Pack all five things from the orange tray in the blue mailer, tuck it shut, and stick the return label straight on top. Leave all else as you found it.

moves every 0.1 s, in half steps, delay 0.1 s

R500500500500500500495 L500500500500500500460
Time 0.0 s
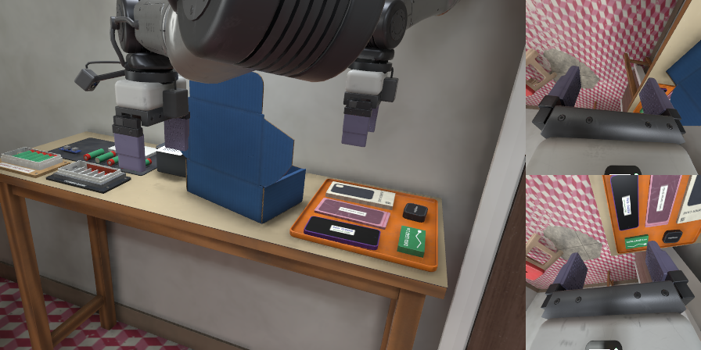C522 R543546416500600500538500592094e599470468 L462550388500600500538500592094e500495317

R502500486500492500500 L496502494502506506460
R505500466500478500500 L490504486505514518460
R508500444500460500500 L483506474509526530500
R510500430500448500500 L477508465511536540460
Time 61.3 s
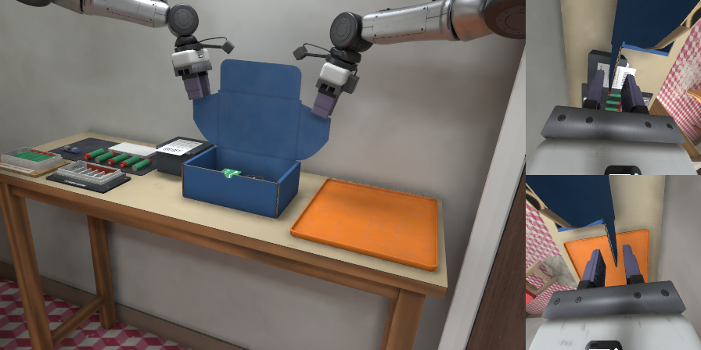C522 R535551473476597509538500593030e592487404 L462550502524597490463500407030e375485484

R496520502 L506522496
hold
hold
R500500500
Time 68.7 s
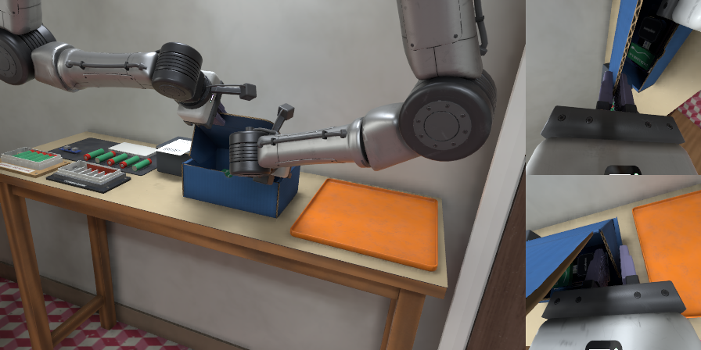C522 R512574453536539585591504459023e557523371 L478550454530559575478580445003e386521445

hold
hold
R491490476
R482476449498498500478
R481462429494492500500
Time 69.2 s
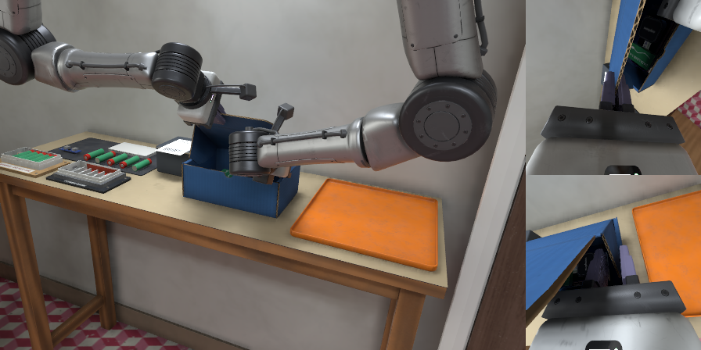C522 R512573452536539585591504459023e557523369 L478550454530559575478580445002e386521444

R491450428490486498500e544478456
R511442434480476495500e572460465 L500500500e502498506
R526440449472466493500e591444476 Le502498506
R535446479468462493500e592440500
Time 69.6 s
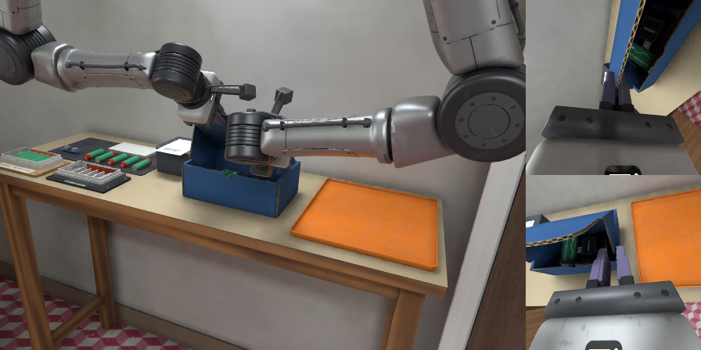C522 R510563437528546584595500469009e566518360 L478550454530559575478580445002e386521445

R529460513466460493500e581444529
R526472549464456491500e572446561
R525482573462452490500e562444589
R521488585462452492500e552442606
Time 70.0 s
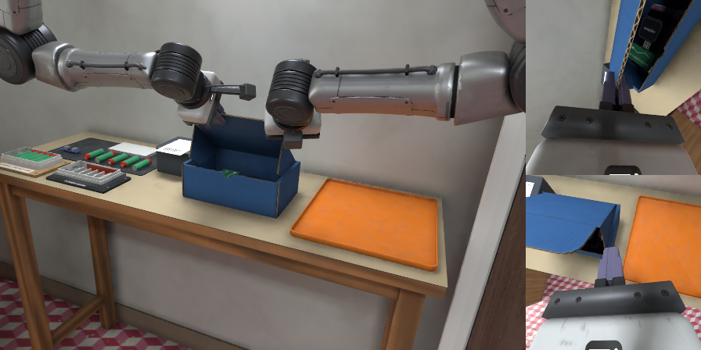C522 R516554438507565575599490500000e584506366 L478550454530559575478580445002e386521445

R514494587460452492500
R503504584458452492500
R491516584458450490500
R475530583458452490500
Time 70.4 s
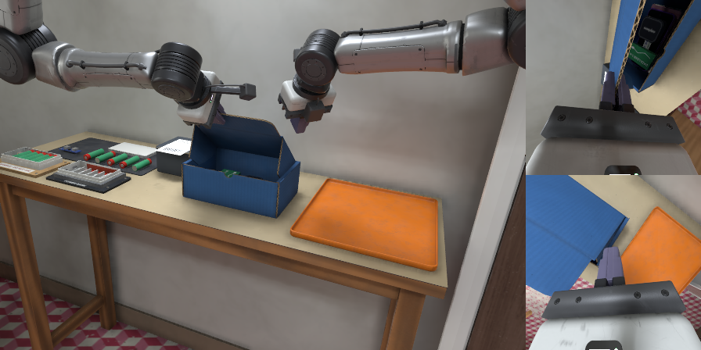C522 R519553459487586549590490543000e591492397 L478550454530560575478580445002e386521445

R461540580458452492500
R449548574460454492500
R445552572464456493500
R443556570464458493500
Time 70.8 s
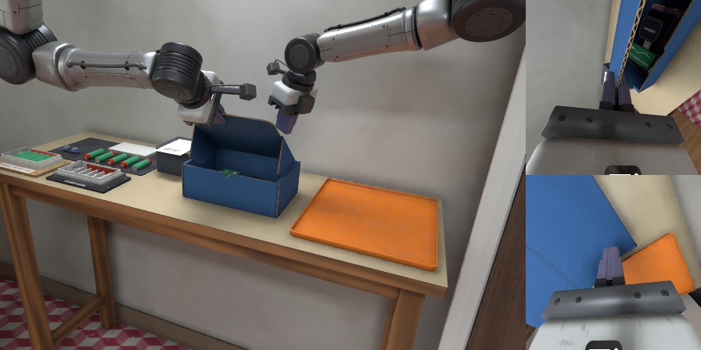C522 R510563476481597516569501573000e576488425 L478550454530560575478580445002e386521445

R445554570466460493500
R451546560470466493500
R462538548476472493500
R468538541480474495500 L500502500504500498500
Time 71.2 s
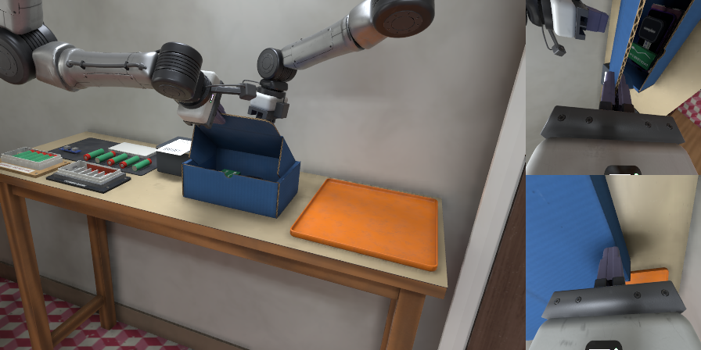C522 R500572489485598491549516586000e555489438 L478550454530559575478580445002e386521445

R475544529484480497500 L500502500514500495500
R481550513490488498500 L500504502526500489500
R490546498496494496500 L500506504539500486500
R496536490 L502506504549500482500e508506492
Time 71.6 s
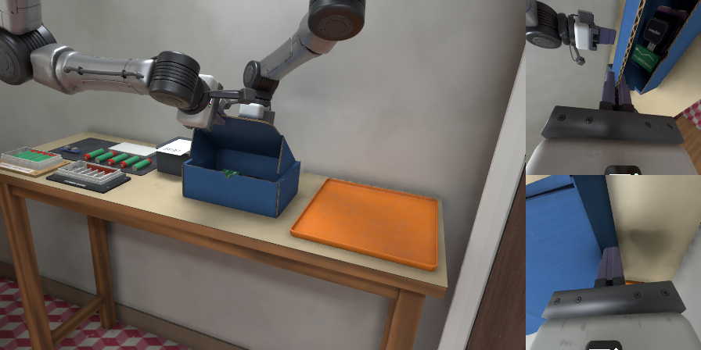C522 R494581495489597476536526589000e529493443 L478551454532550580482586453002e386521444

R502520492 L504506508557500478500
R504506498500500500500 L505506512563500475500
L507510516565500475500e540512496
L507510518563498475500e554512500
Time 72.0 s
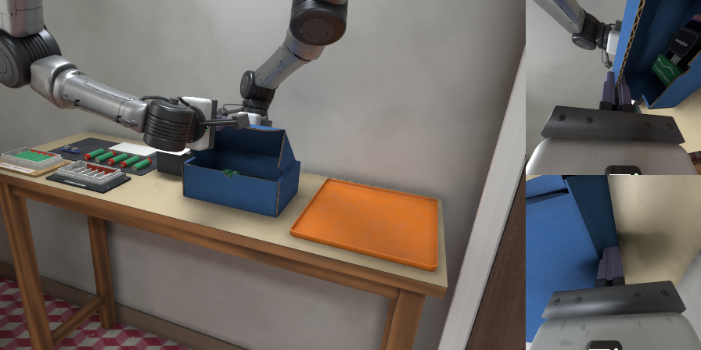C522 R493586493490597476536526590000e524495442 L478552456537510592496599490002e389522442

L509508522559498476500
L509508522553500480500
L507506520543500484500e546510490
L505504514531500487534e535510481
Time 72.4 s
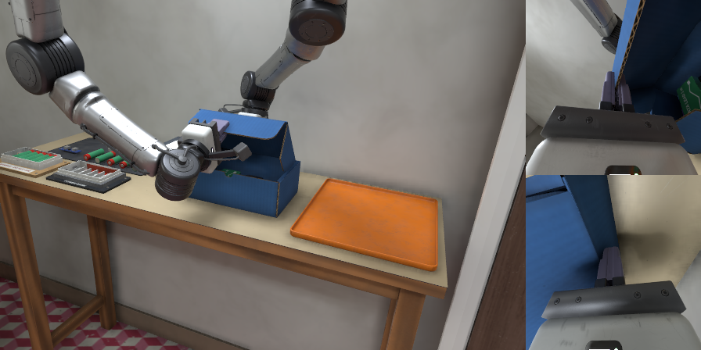C522 R494586493490597476536526590000e523495442 L480555460535460585515592537002e402525441

L504502508516498493500e519506487
hold
hold
hold
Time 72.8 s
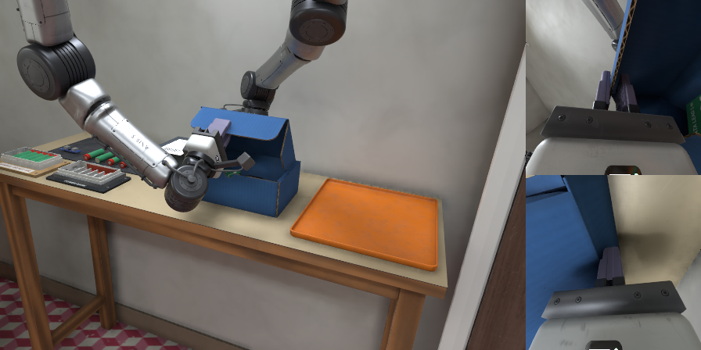C522 R494586493490597476536526590000e524495442 L481555461532450581519587546018e405526439

hold
hold
hold
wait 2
L502516506494500504500
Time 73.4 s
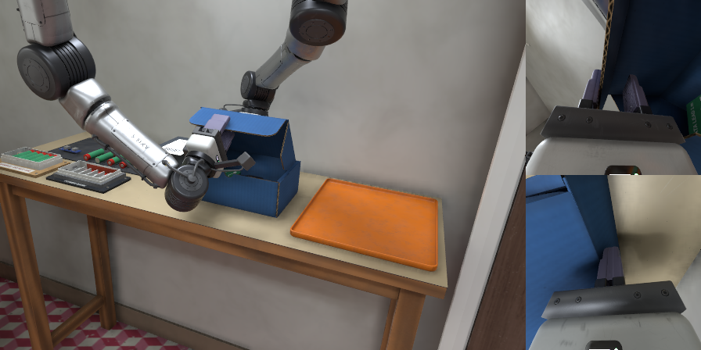C522 R494586493490597476536526590000e524495442 L481555462532450581519587546037e405526439

L504530512486500507500
L504532512476500509500
L502528508467500513500
L500526504459500516500
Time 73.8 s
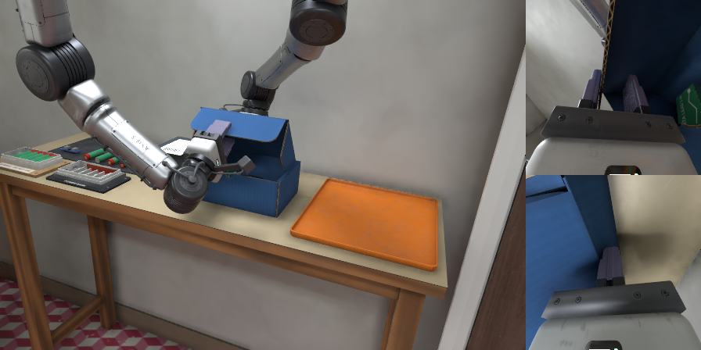C522 R494586493490597476536526590000e524495442 L482560463534463586514593535037e403526438

L500526500453500518500
L498526496449500520500
L496526492447500522500
L493530484447500522500e466492501
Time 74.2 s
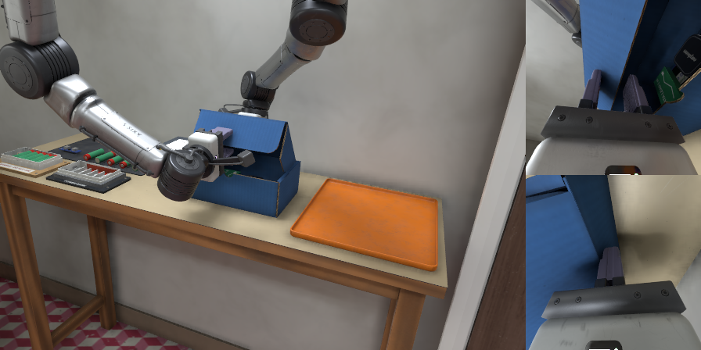C522 R494586493490597476536526590000e524495442 L481566463537499593500600501037e394525437

L491534480447500520500
L491534478449500520500
L489534476451500520500
L493530482457500516500
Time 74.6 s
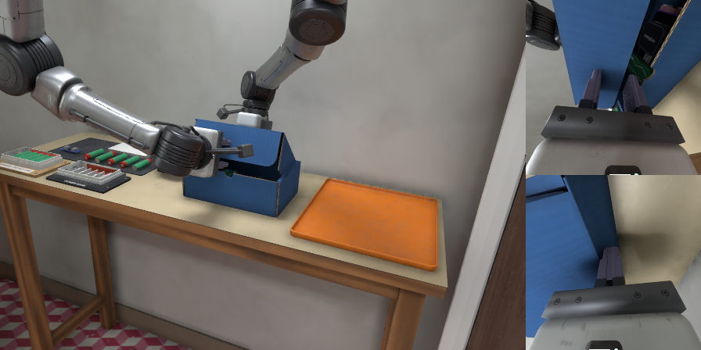C522 R494586493490597476536526590000e524495442 L480572459535534587487594469037e390524437

L496528490465500513500
L496526494474500511500
L496526494480500509500
L498526494486500505500
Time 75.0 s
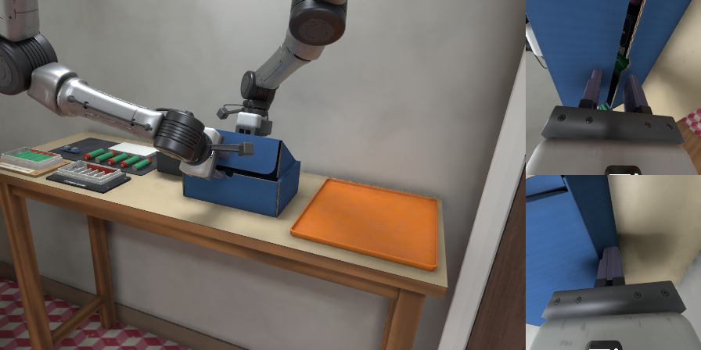C522 R494586493490597476536526590000e524495442 L478578455530560574478580444037e389524436

L498526496492500504500e508500504
L498524496
L498520498
L500512500
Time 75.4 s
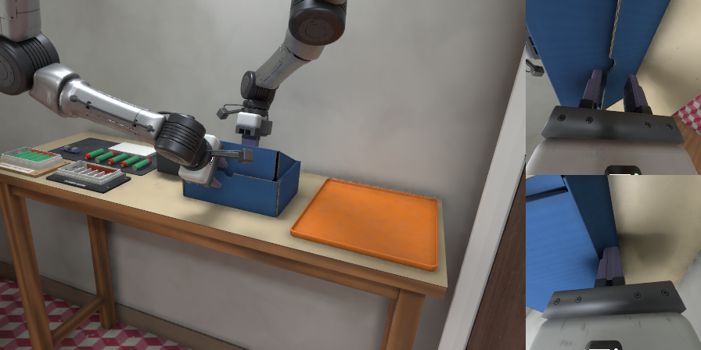C522 R494586493490597476536526590000e523495442 L478583454529564571476577441036e390524436

hold
hold
R500476502
R500448504
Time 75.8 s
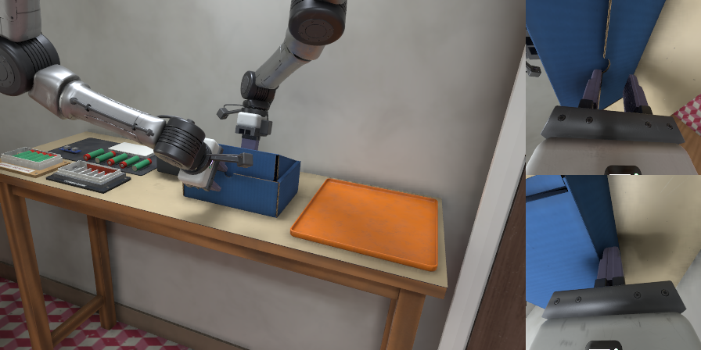C522 R494586493490597476536526590000e523495442 L478584453529564571476577441037e390524436

R504424508e577464517 L502502504
R504418502502500500500e577458517
R501430484506500498500
R496452462510500494500
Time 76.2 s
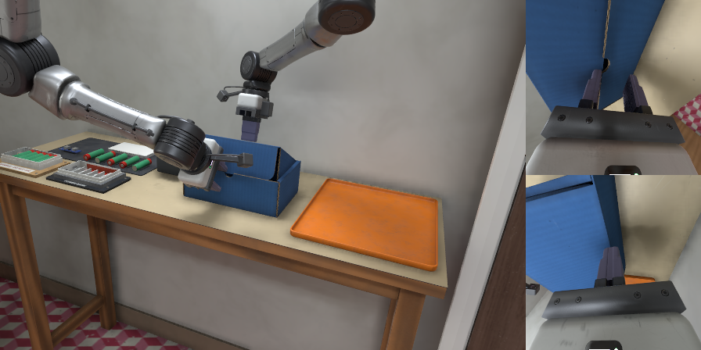C522 R494570494491597478536524590000e542486445 L478584454529564571476577441037e390524436

R491474434516500493500
R487484415522500493500
R488492409522500493500
R487496419520500493500
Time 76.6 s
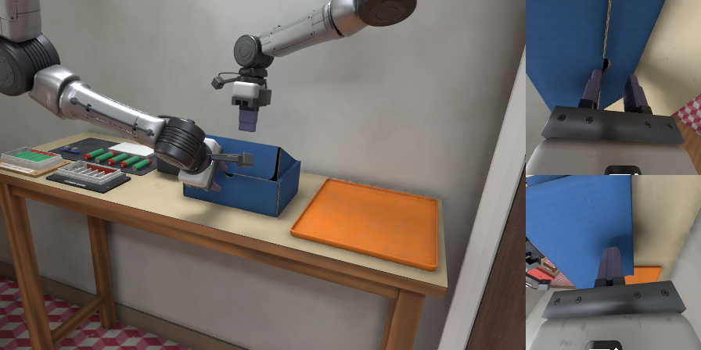C522 R492565482496599489537512592000e554485442 L478584454529564571476577441037e390524436

R488508439512500495500
R490520460506500496500e500512492 L498500498
R491532474e492514494 L493484482
R493536482 L483468467500500500488
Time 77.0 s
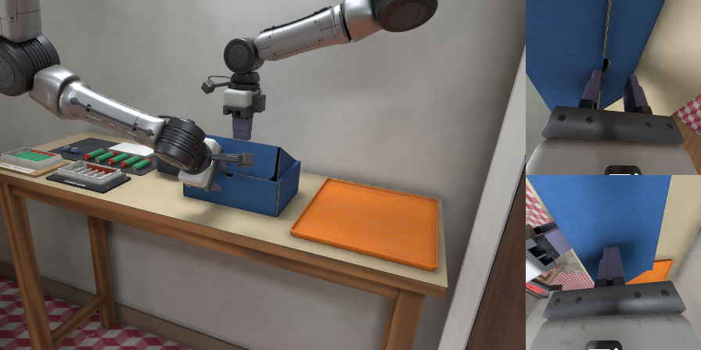C522 R490566468500600500537500593000e559487438 L478584453529564571476577441037e390525436

R493542484 L471460467502500498500
R494544488 L457464480506500498500
R496542492 L441476514514500497500
R498538496 L426488543520500493500e437468523
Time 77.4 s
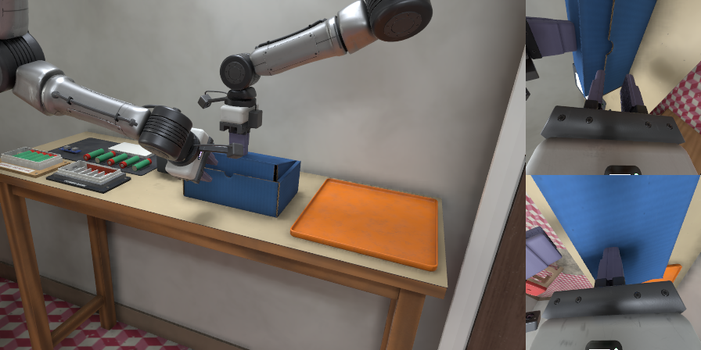C522 R488575465500600500537500593000e555492436 L470576448529562573477579443025e379522434

R498530498 L415492563522500491500e433460533
R498524498 L413494570522500489500e433458531
R500514500 L413496570526500489500e439460524
R500502502 L417498569530500489500e453464518
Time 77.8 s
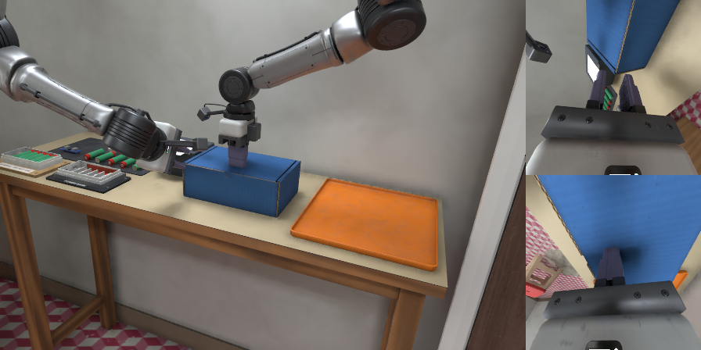C522 R488581464500600500537500593000e553495435 L453574461533546582483589457025e365513441

R510486510 L435502559537500485500e478482509
R521466521 L458508552543500482500e506504500
R535442533 L482518547545500482500e530522497
R540428540 L494526546539500486500e548530498
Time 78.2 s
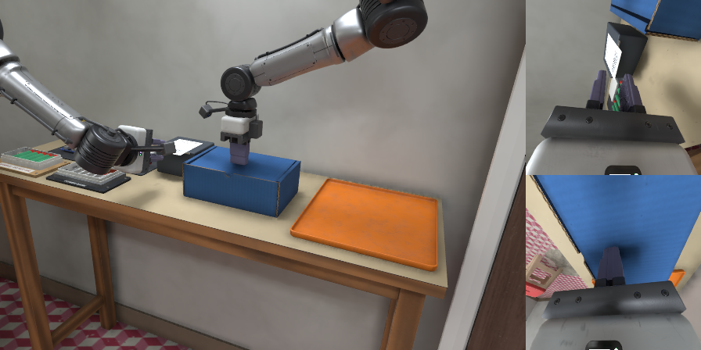C522 R491576467500600500537500593000e558490436 L440575473537518591493598484025e365512442

R542424544 L500534546524498491500
R540428542 L502534544512498495500
R533440533 L501524526
R523456523
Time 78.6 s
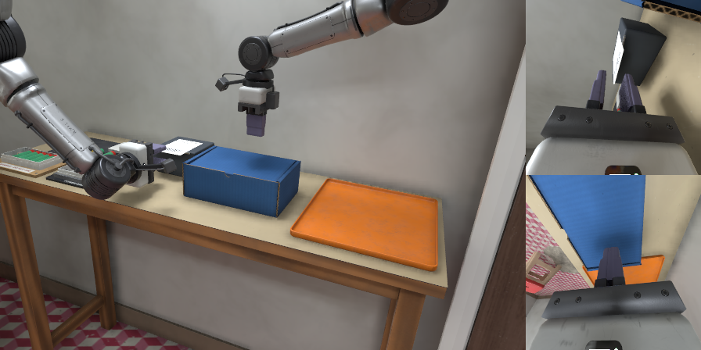C522 R499562475500600500537500593000e564482438 L440581482537500593500600500025e373517442

R509478512
R502494504 L500500498
hold
R500500500
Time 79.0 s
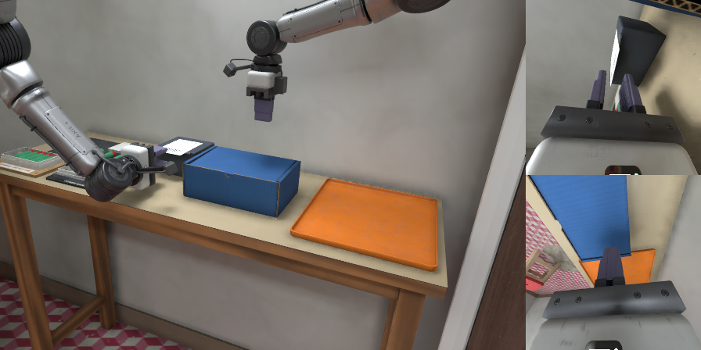C522 R502556478500600500537500593000e567479439 L440583483537500593500600500025e374517442

L502500502
L505500512
L509498524
L513498531
L513500531
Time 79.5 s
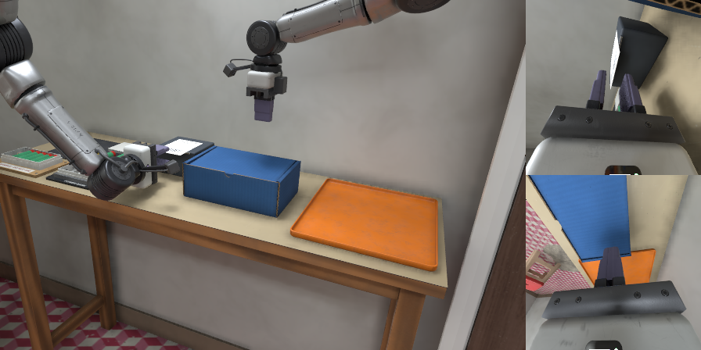C522 R502556478500600500537500593000e567478439 L442582487537500593500600500025e375517444

L511502528
L509500526
L505500516
hold
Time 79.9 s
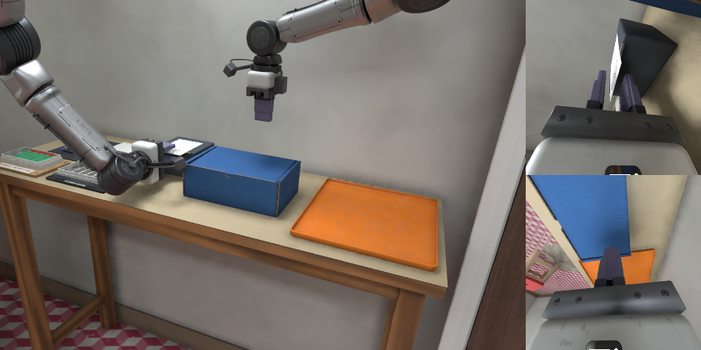C522 R502556478500600500537500593000e567478439 L444582492537500593500600500025e377517445

hold
L500500500500500500476
hold
hold
hold
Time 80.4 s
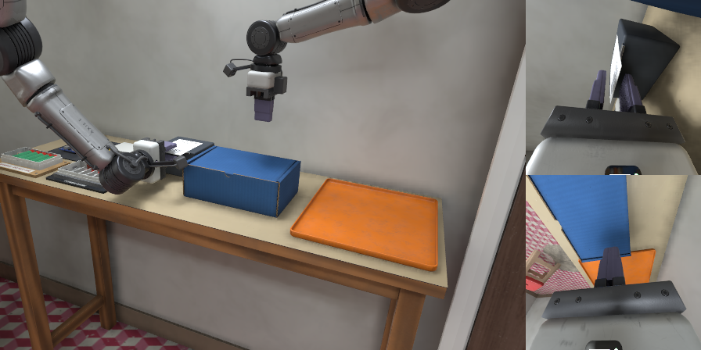C522 R502556478500600500537500593000e567478439 L444582493537500593500600500025e377517446

hold
hold
hold
hold
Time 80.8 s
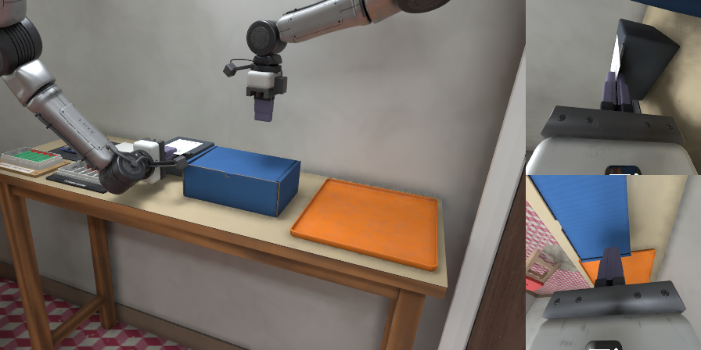C522 R502556478500600500537500593000e567479439 L444582493537500593500600500000e377517446

hold
hold
L500478500
L500456500
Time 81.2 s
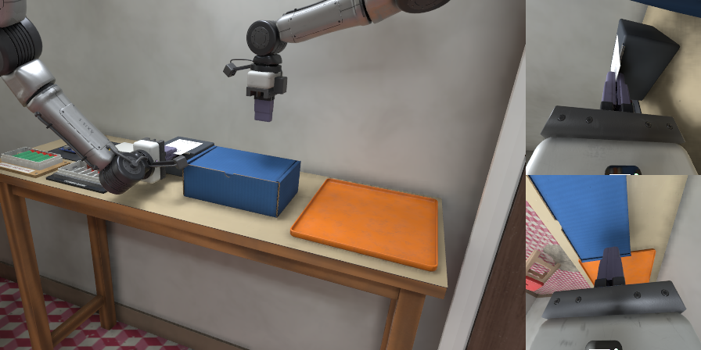C522 R502556478500600500537500593000e567479439 L444581493537500593500600500000e376516446

L500440496
L504432492498500502500e457470516
L519434483492502504500
L535446471486502505500
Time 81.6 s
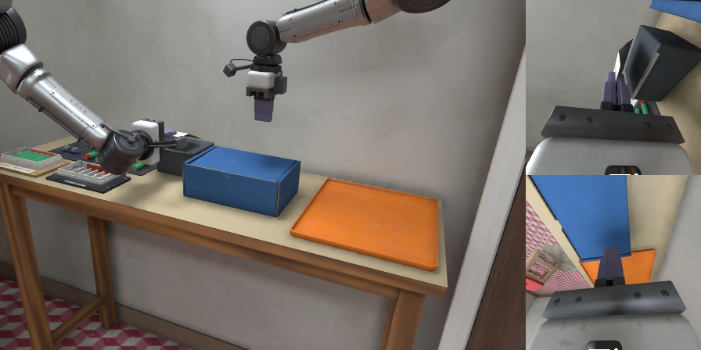C522 R502556478500600500537500593000e567479439 L446567491537503593498600497000e368511449

L556468458486500505500
L572488453492500504500
L586502452496500502500
L592508450e571542481
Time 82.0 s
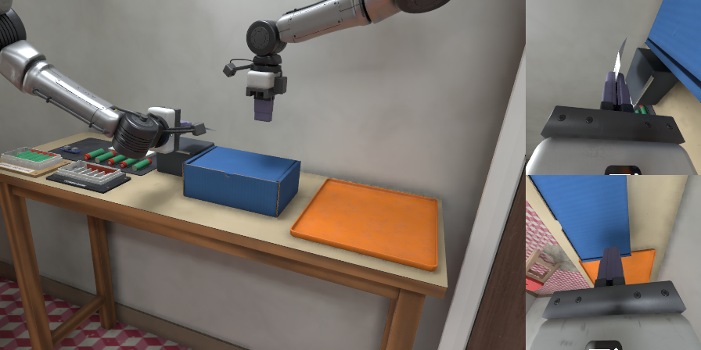C522 R502556478500600500537500593000e567479439 L460563481537512592495599489000e373515445

L594510450498500500500e577540479
L592510452e579538475
L590512452498500500500e579534471
L582510453498500502500
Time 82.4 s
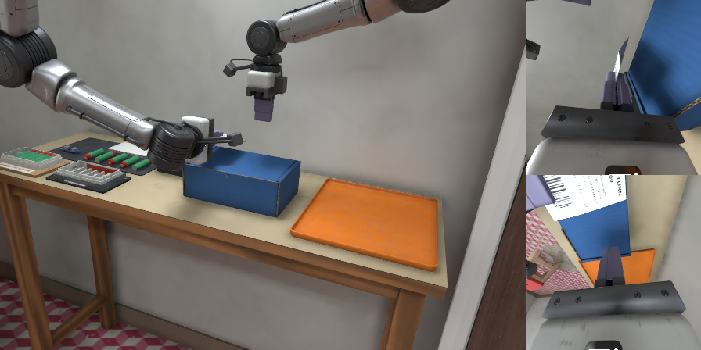C522 R502556478500600500537500593000e566479439 L477565472537512592495599488000e386522442

L561508467494500502500
L537506480492500504500
L514504491
L504500496498502500500
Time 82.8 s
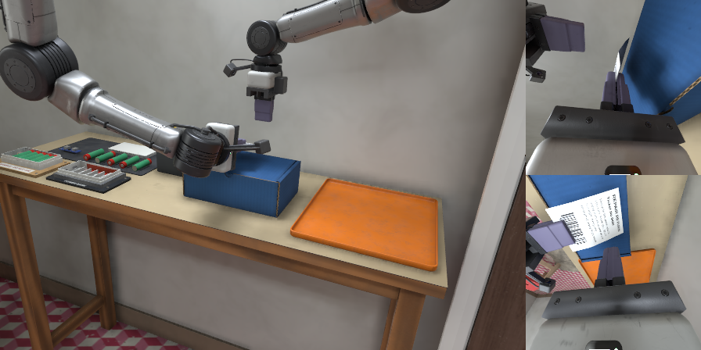C522 R502556478500600500537500593000e567479439 L489567466536517592494599484000e398526437

L500500500
hold
hold
hold
R490524504 L498508496
